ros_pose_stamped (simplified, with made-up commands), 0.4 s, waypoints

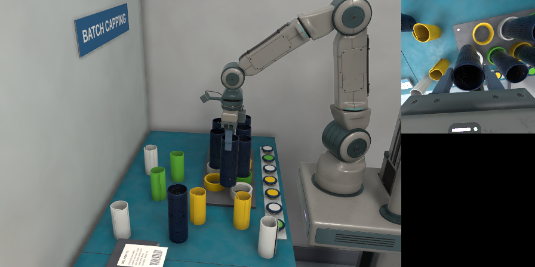R 422 14 229, 1 0 -100, -6 -100 0, 59. Base. Camera 369 1061 756, 13 -89 -43, -99 -14 0
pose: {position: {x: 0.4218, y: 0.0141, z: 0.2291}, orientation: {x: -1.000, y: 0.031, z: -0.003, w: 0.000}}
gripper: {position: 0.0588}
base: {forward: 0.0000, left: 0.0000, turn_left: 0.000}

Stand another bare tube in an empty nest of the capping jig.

pose: {position: {x: 0.3768, y: -0.0043, z: 0.2231}, orientation: {x: -1.000, y: 0.032, z: -0.002, w: -0.001}}
gripper: {position: 0.0517}
base: {forward: 0.0005, left: 0.0000, turn_left: 0.000}
